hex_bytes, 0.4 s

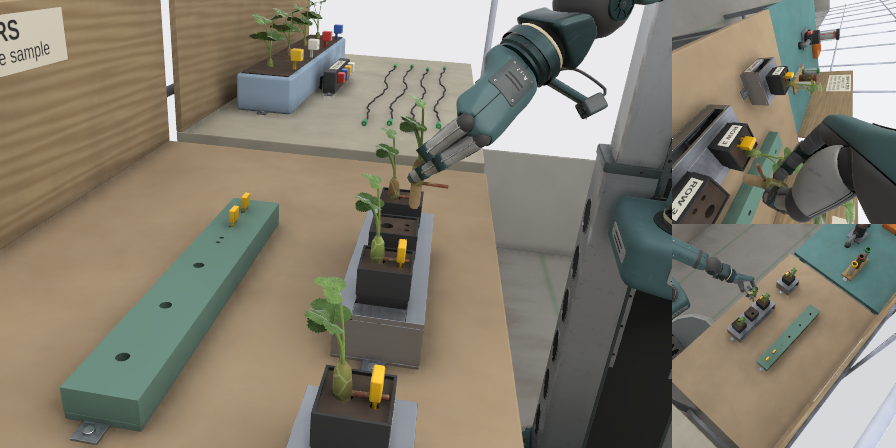R 100 202 593, -60 75 28, -39 3 -92, 1, tips 16 35 124, 16 58 125, 7 44 68. Base. Camera 1199, 2 41 91, 100 -5 0

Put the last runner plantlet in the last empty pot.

800800800800800800FFF80080080080080080080080080044D7F1877
